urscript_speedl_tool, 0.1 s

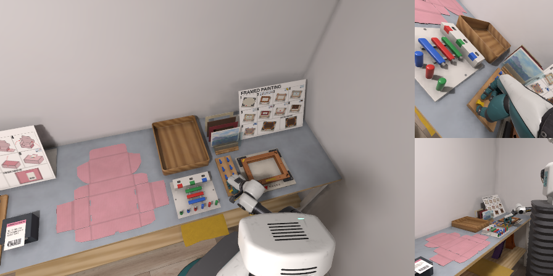R 199 1260 562, -1 100 1, -54 -2 84, 7, tips 15 31 125, 15 63 126, 6 44 74, -10 41 66, -21 40 59. Base. Camera 1292, 5 82 57, 100 -6 0

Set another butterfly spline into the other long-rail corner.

speedl(in_tool([0.000, 0.000, 0.000, 0.00, 0.00, 0.00]), a=5)
rq_move(255)
set_thumb([0.000, 0.000, 0.000])
set_index([0.000, 0.000, 0.000])
set_middle([0.000, 0.000, 0.000])
set_ring([0.000, 0.000, 0.000])
set_little([0.000, 0.000, 0.000])
set_base([0.000, 0.000, 0.00])
